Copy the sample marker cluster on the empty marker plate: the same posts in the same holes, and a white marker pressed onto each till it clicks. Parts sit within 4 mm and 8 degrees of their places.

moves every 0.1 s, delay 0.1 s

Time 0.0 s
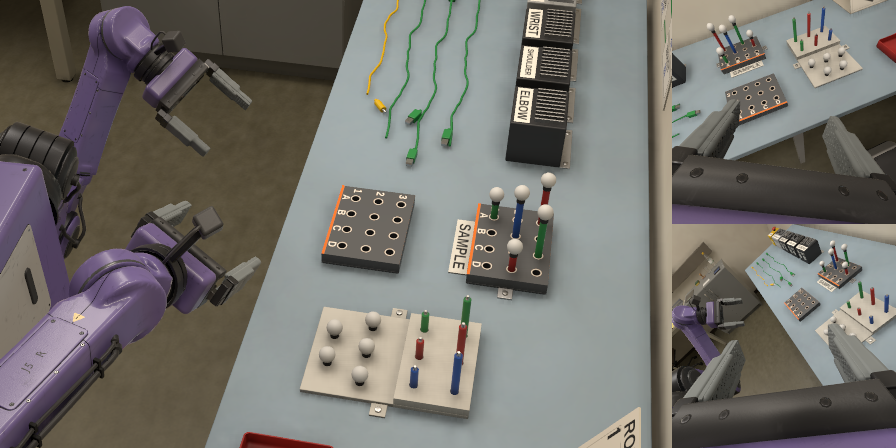C543 R465714474535544583577537448094e404686356 L458757583574555462440530426094e383793563

hold
L500500501
L503499504500498499500
L507498510500496498500
L512497518500493496500e520505498
L516496526499490495500e529506497
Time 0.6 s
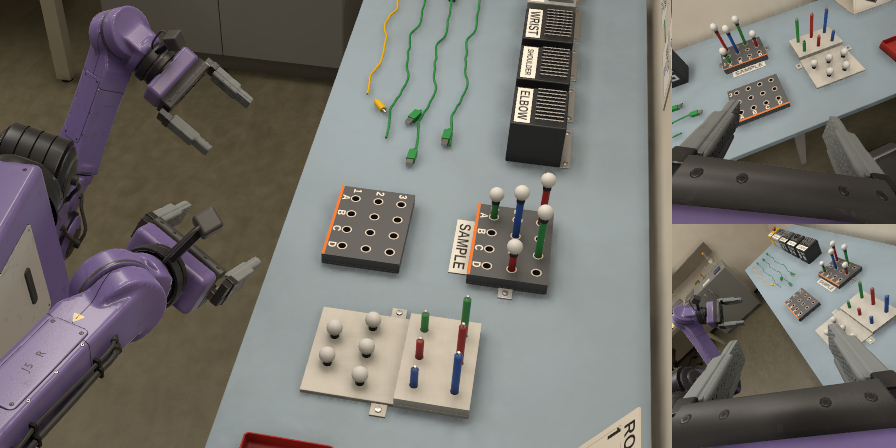C543 R465714474535544583577537448094e404686356 L459757585576554464443530424094e386793563

L520495533499487493500e538507495
L523496539499485493500e543505494
L524499544499484492500e549504491
L526503546499483493500e555502488
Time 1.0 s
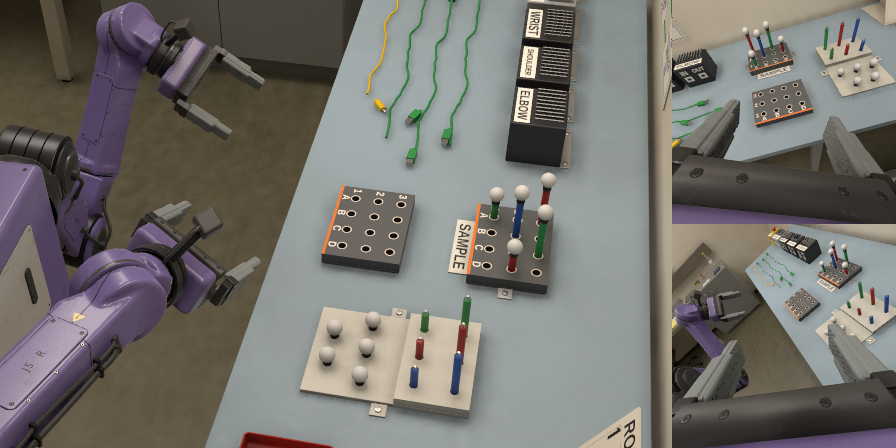C543 R465714474535544583577537448094e404686356 L467755598586546478460534415094e400795561

L527509545499483494500e560499484
L530513542499484496500e563494481
L532517536498486498500e565488479
L535518529498489500500e566481478
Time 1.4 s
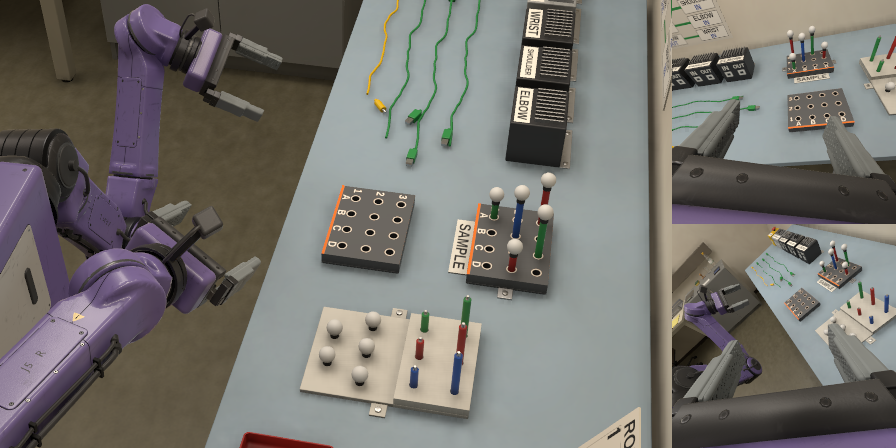C543 R465714475535544583577537448094e404686356 L476759612591540492477534409094e422794555

L538518521497492502500e565474477
L541515512498495504500e561468478
L542511504498498505500e556464478
L542506497499501506500e551462480
